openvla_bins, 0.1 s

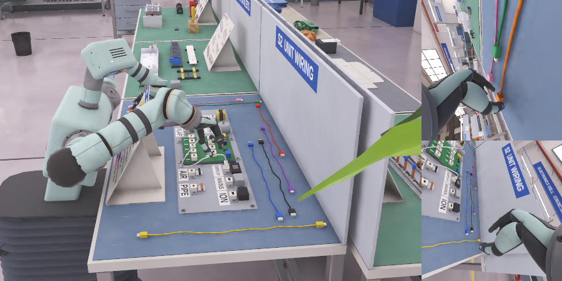R 12 23 1353, 35 89 30, 61 -46 65, 17, tips 13 19 104, 12 60 105, 6 36 62. L -362 -149 2354, -67 73 16, 23 41 -88, 17, tips 13 -19 104, 13 -60 105, 5 -37 62. Base. Camera 1660, -2 -91 -42

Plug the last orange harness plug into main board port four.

128 128 128 128 128 128 53 128 128 128 128 128 128 128 128 128 126 131 128 128 127 128 52 128 128 128 128 128 128 128 128 128 128 128 128
